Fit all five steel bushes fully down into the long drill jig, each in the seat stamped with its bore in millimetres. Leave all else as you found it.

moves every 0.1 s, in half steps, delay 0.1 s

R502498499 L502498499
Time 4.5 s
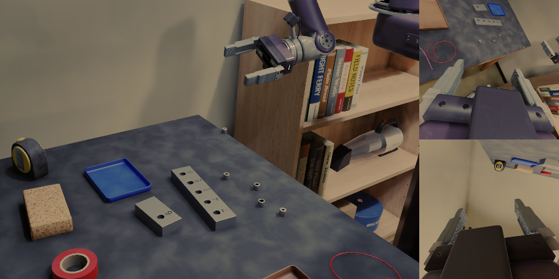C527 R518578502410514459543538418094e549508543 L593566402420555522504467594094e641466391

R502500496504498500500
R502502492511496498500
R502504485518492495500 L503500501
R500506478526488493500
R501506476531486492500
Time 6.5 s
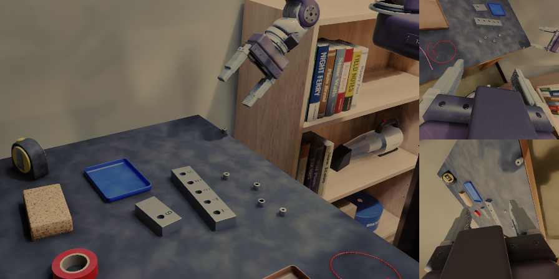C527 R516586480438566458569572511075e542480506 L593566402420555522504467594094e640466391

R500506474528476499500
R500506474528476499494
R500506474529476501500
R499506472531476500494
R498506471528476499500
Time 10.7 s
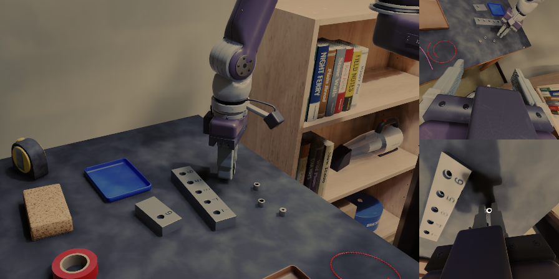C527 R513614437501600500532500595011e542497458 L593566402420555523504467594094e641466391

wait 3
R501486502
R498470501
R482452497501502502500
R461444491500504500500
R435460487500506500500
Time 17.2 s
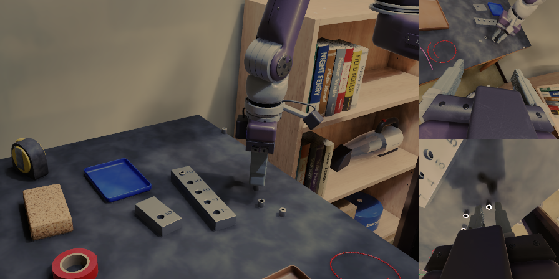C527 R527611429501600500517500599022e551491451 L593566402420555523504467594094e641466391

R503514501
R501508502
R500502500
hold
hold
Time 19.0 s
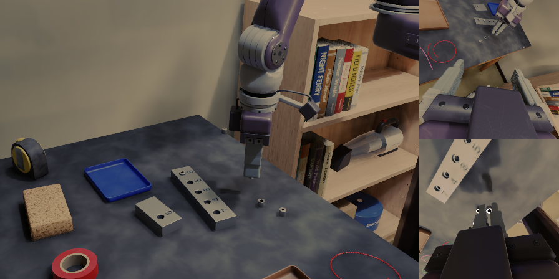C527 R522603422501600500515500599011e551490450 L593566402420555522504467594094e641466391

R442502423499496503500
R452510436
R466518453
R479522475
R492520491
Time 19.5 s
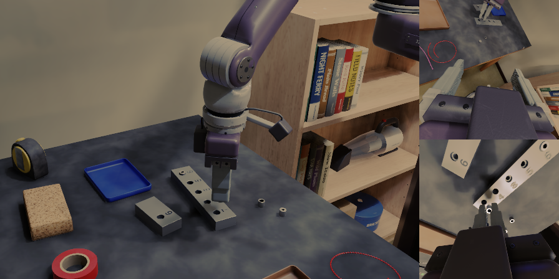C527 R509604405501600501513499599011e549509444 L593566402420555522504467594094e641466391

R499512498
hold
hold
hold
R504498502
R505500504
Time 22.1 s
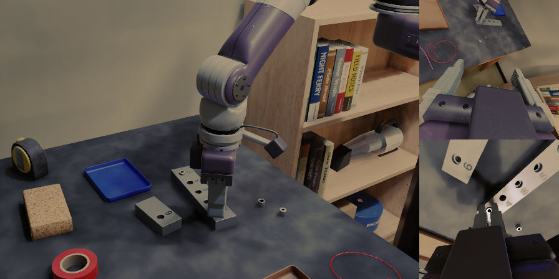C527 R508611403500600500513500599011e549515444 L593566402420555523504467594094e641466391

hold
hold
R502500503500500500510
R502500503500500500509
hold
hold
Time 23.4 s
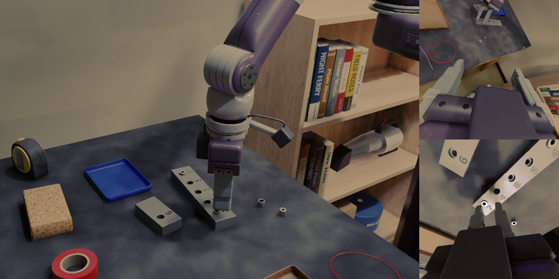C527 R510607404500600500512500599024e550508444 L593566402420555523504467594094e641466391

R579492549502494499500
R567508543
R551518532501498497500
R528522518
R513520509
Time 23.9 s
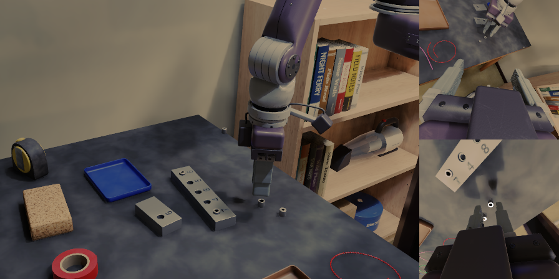C527 R528607415500600500508500600027e555493445 L593566402420555523504467594094e641466391

R504512502500500500500
hold
R501498502
hold
hold
R501502502
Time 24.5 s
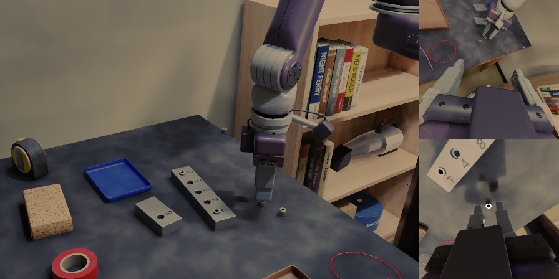C527 R528609416500600500508500600027e555494445 L593566402420555523504467594094e641466391

R502508499500500500495
R502514499
R500516500500500500497
R501512502
R501508502
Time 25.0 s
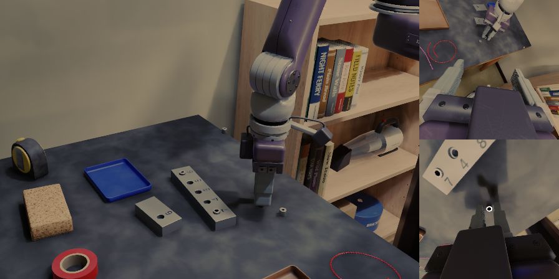C527 R528613415501600500508500600021e554497444 L593566402420555523504467594094e641466391

hold
hold
R501498502500500500480
hold
hold
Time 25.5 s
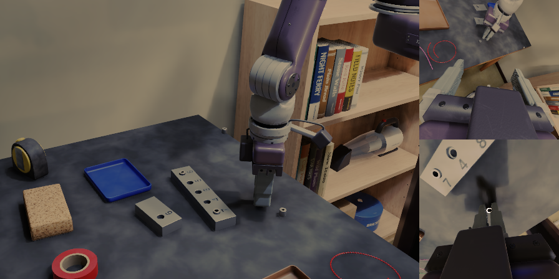C527 R528614415501600500508500600011e554498444 L593566402420555523504467594094e641466391

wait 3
R501486502
R498472501
R487456501500504500500
R469446503500510500500
R440458507500514500500
R417476508500516500500
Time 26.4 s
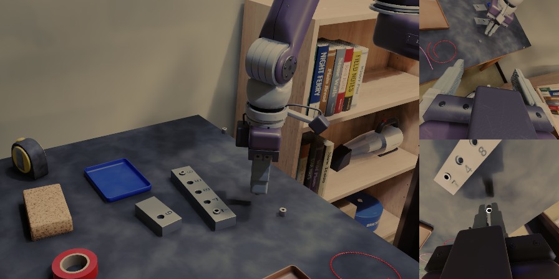C527 R525605416500600500511500599011e554492446 L593566402420555523504467594094e641466391

R409494510500518500500
R415502509501516502500
R432510508
R451518505499502503500
R474520504
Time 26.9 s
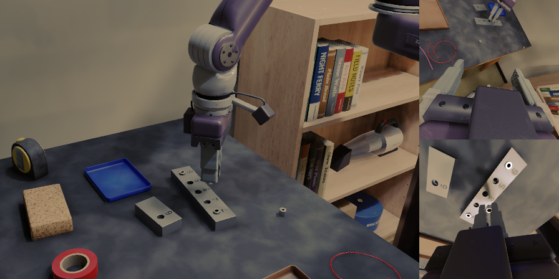C527 R503603418501600500524499597011e545502451 L593566402420555522504467594094e641466391

R491518501
R500510500
hold
hold
hold
hold
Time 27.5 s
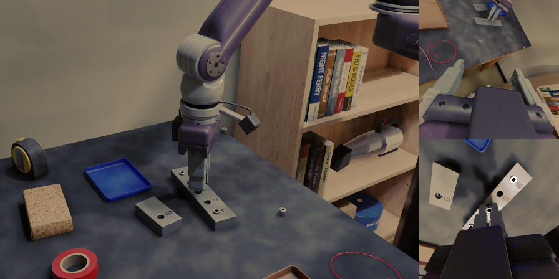C527 R500607418500600500524500597011e543507452 L593566402420555523504467594094e641466391

hold
R503498501
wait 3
R503500501
R501502502
R500502500
R500502500
R503504501
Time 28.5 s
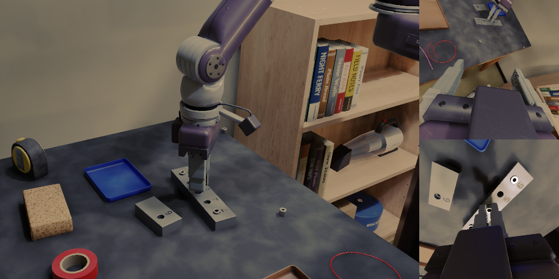C527 R500608418500600500524500597011e543508452 L593566402420555523504467594094e641466391

R503504501
hold
hold
hold
R501500502
R501504502
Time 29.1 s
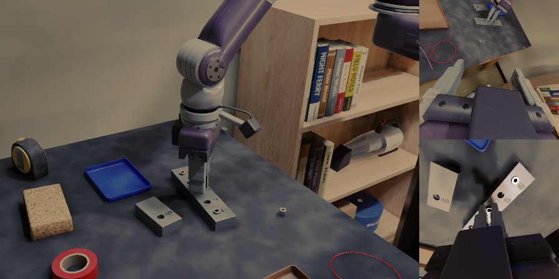C527 R500609418500600500524500597011e543509452 L593566402420555523504467594094e641466391

R501506502
R503506501
hold
hold
R501500502500500500510
R501500502500500500509
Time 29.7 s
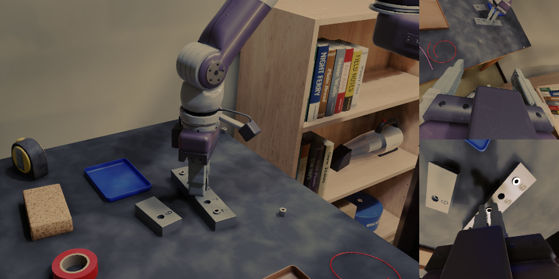C527 R500610417500600500524500597011e543511452 L593566402420555523504467594094e641466391

hold
hold
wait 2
R506486501
R512472500500498500503
R538464493500492500500
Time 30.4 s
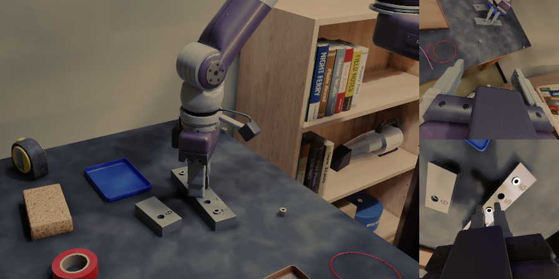C527 R500610418500600500524500597020e543510452 L593566402420555523504467594094e641466391

R570468487500484500503
R593478482500478500500
R605490478500476500500
R605498478502476499500
R599502480501476497500
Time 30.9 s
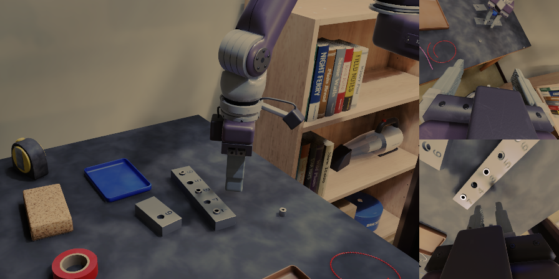C527 R518604413499600500510501600026e552495447 L593566402420555523504467594094e641466391

R582510483
R564518488499494498500
R536522494
R516522499
hold
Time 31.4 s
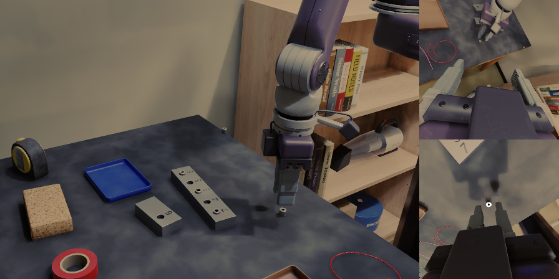C527 R537607409500600500498500600026e561493441 L593566402420555523504467594094e641466391

R501504502500500500500
hold
hold
R501502502
R501508502500500500496
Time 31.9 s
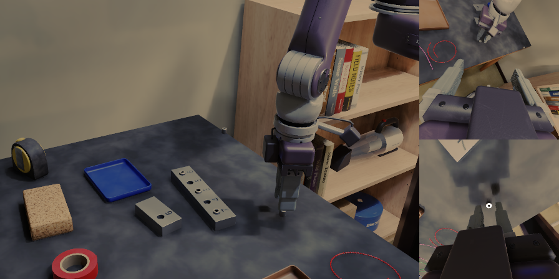C527 R538609409500600500498500600026e561494440 L593566402420555523504467594094e641466391

R501514502
R500516500
R500512500
R501508502
hold
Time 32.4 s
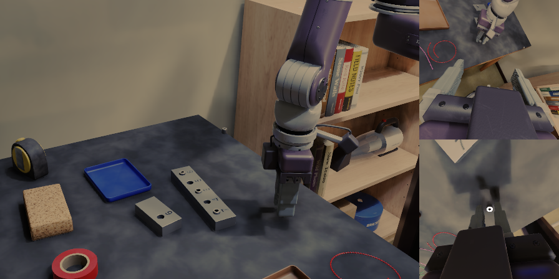C527 R537613409500600500498500600022e560497440 L593566402420555523504467594094e641466391

R501500502500500500497
hold
R501498502500500500481
hold
hold
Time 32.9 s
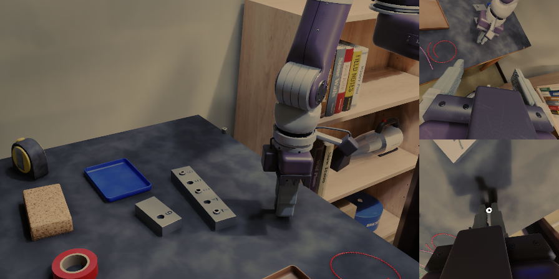C527 R538614409500600500498500600011e560498440 L593566402420555523504467594094e641466391

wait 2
R501484502
R497468502
R482452509500508500500
R461446517500516500500
R434458527500522500500
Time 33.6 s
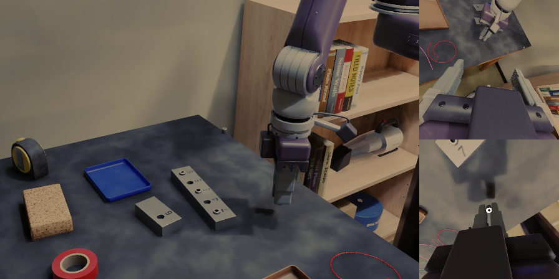C527 R535606410500600500502500600011e560493441 L593566402420555523504467594094e641466391

R414480536500524500500
R405494537500524500500
R404500539501524502500
R408500537501522502500
R411502535501520502500
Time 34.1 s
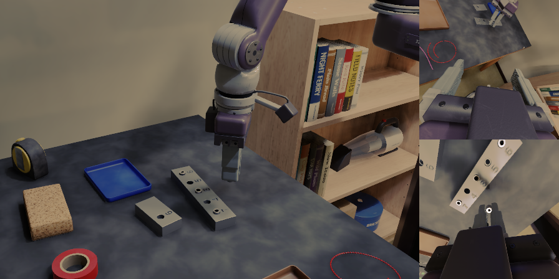C527 R511602419501600500524500597011e549494450 L593566402420555523504467594094e641466391

R427510530
R444518524499504503500
R470520512
R490518506
R501512502
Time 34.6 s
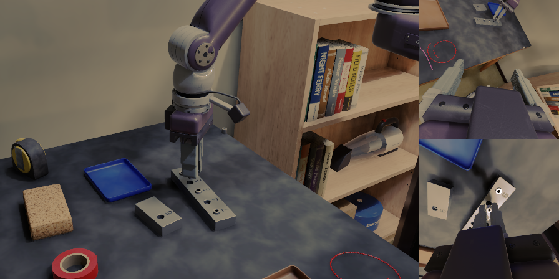C527 R496606425501600500531500595011e541505456 L593566402420555522504467594094e641466391

hold
hold
hold
R500498500
R500500500
R500502500
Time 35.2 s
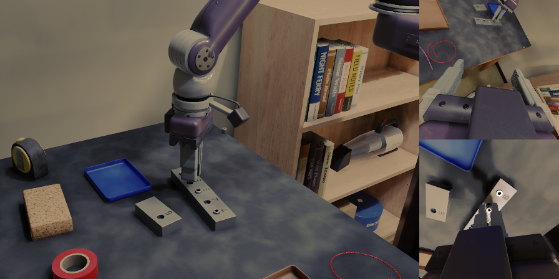C527 R496607425500600500531500595011e541507456 L593566402420555523504467594094e641466391

R503502501
R503504501
R503504501
hold
hold
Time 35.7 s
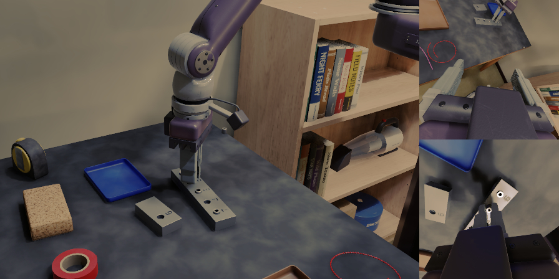C527 R496609425500600500531500595011e540508456 L593566402420555523504467594094e641466391

R501498502
R501496502
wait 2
R502500503
R501502502
R501502502
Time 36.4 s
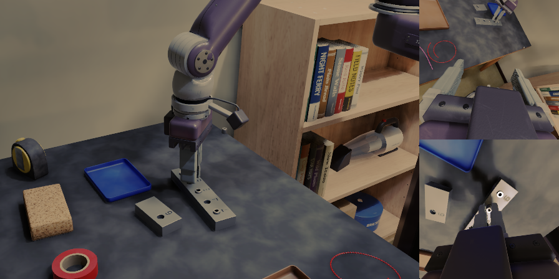C527 R496609425500600500531500595011e540508456 L593566402420555523504467594094e641466391

hold
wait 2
R501500502
R501504502
R501506502
R501506502
